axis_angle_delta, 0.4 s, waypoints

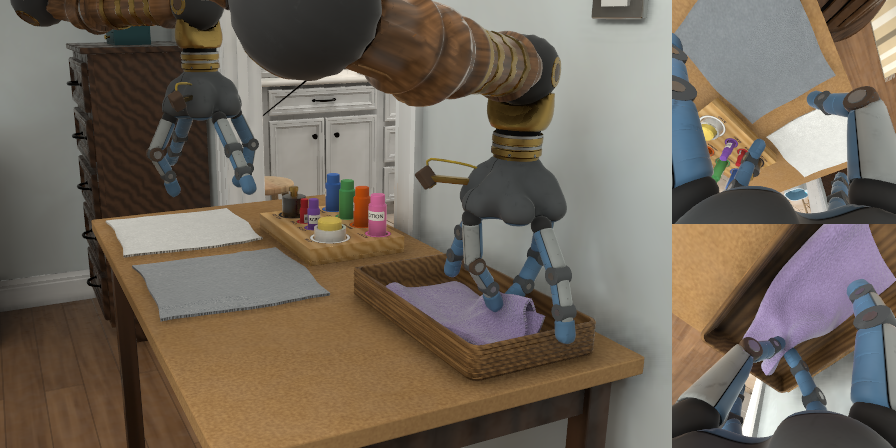R 722 -252 62, -2 2 -100, 100 1 -2, 4, tips 0 -11 180, 116 0 177, 0 13 179, -115 0 177. L 466 214 143, 0 0 -100, -98 -19 0, 95, tips 0 57 179, 146 0 157, 0 -57 179, -144 0 159. Base. Camera 162 -975 408, 40 88 -27, 91 -41 0

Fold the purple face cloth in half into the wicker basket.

right position: 0.3 -0.2 -1.0; rotation: 0.40 0.91 -0.12 0.7; gripper: 0.0; thumb: 0.0 1.8 -1.1; index: 0.0 0.0 -0.1; middle: 0.0 -2.3 -1.5; ring: 0.0 0.0 0.0
left position: 0.1 0.1 0.0; gripper: 9.5; thumb: 0.0 -0.1 0.0; middle: 0.0 0.1 0.0; ring: -0.3 0.0 -0.2
base: 0.0 0.0 0.0
